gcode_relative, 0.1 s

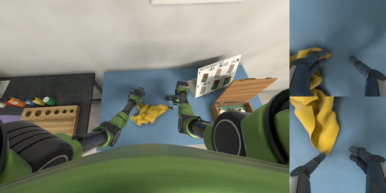R 440 -244 31, 9 35 -93, 98 14 15, 59, tips 0 -39 146, 12 36 146, -12 37 147. L 510 4 24, 0 0 -100, 96 -27 0, 56, tips 0 38 145, 12 -35 146, -12 -35 147. Base. Head -4 66. Camera 95 -6 998, 40 -3 -91, -7 -100 0

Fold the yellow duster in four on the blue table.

T1 G91 G1 X-3.1 Y1.5 Z2.4 A-2.1 B-0.8 C6.3 S58.2
T2 G91 G1 X-15.5 Y2.7 Z5.8 A0.0 B0.3 C4.1 S57.3
T2 M100 (index) 0.0 -1.0 0.1
